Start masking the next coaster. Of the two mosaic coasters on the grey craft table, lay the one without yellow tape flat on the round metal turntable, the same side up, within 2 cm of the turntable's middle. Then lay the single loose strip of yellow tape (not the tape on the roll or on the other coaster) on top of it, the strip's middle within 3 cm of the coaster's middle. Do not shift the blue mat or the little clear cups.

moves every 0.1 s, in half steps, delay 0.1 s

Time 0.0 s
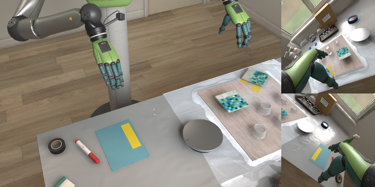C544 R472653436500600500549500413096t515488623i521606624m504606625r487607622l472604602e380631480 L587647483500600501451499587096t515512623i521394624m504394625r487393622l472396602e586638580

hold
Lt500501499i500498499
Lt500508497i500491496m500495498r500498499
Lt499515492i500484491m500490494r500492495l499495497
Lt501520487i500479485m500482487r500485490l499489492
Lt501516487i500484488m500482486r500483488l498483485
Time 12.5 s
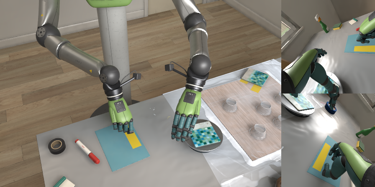C544 R481701415495599509542510410017t517524606i517569608m506543575r490541566l478539559e403641483 L529685402494599491541511591096t515520619i521387620m504385621r487385617l472389597e555646511

L464498491495534502500
L464500491495534502500
L466500492495532502500
L471500495495528502500
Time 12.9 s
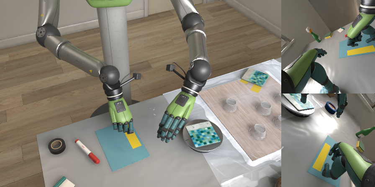C544 R481701415495599509542510410017t517524606i517570608m506543575r490541566l478539560e403641483 L521684400490599489563515576096t515520618i521387620m504385621r487385617l472389597e552644506

L478500496497520501500
L490500497500510500500
hold
L500500500500500500500
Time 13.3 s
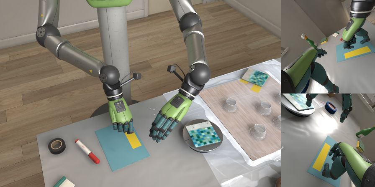C544 R481701415495599509542510410017t517524606i517570608m506543575r490541566l478539560e403641483 L517684399488599489572517567096t515520618i521387620m504385621r487385617l472389597e549642502

L500500500
Lt501500500i500499499
Lt524484505i501493496m500496500r500499500
Lt553453498i503482489m500485497r499493497l498498498
Lt559422479i504479486m500475492r497483492l495497497
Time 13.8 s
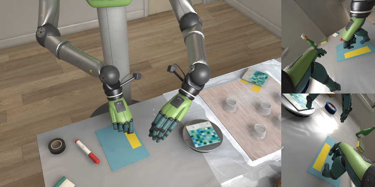C544 R481701415495599509542510410017t517524606i517570608m506543575r490541566l478539560e403641483 L517684399488599489572517567096t530512622i521382617m504382621r487384617l472389597e549642502

Lt529407459i504480484m500471486r496481489l492495495
Lt491423459i503488489m500480487r497482488l491493493
Lt478456476i502493492r498489491
Lt485484492i501498497m501495495r499492492l496495494
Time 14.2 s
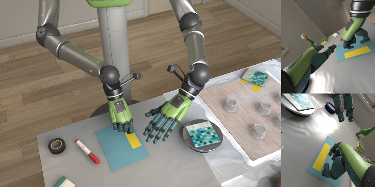C544 R481701415495599509542510410017t517524606i517570608m506543575r490541566l478539560e403641483 L517684399488599489572517567039t571408581i526359600m504350606r483361603l463382591e549642502

Lt492497501i501505505m500511509r499500500
Lt492507510i502514513m500558523r502536520l500511509
Lt485514515i502526520m501601497r506588510l508554517
Lt478519513i502522515m501590452r507598464l516581489
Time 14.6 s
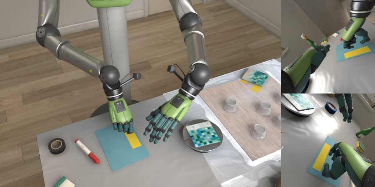C544 R481701415495599509542510410017t517524606i517570608m506543575r490541566l478539560e403641483 L517684399488599489572517567011t555404584i528367608m505389625r484381616l461387594e549642502

Lt480514507m498547440r504561438l515565458
Lt488508503i500509504m499510464l511526454
Lt496503501m501501489l503502476
Lt500502501m501500496r500499496
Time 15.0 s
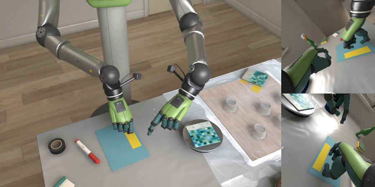C544 R481701415495599509542510410017t517524606i517570608m506543575r490541566l478539560e403641483 L517684399488599489572517567000t533421595i529388620m505460567r490463560l478463559e549642502

R502504501 L497506501t500501500
R505518503 L493526501m500500499l500500499
R511534505 L488550501
R511540505 L484570501
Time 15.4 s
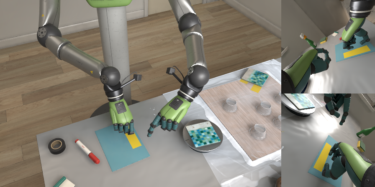C544 R482704416495599509542510410017t517524606i517570608m506543575r490541566l478539560e404642484 L516688399488599489572517567000t533422595i529390621m506460564r490462559l478463555e548642502

R507538504 L481578502
R504530502 L483574503
R500518500 L488564501
R499512502 L496552500
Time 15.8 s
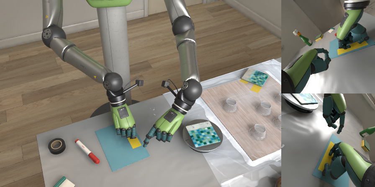C544 R483711416496600509542510410017t517524606i517568606m506543575r490541566l478539560e408644485 L512704400487599489572517567000t533422595i529390621m505460564r490462559l478463555e541645501

L498542499
L498528499
Ri499503503 L501516498
L501508498
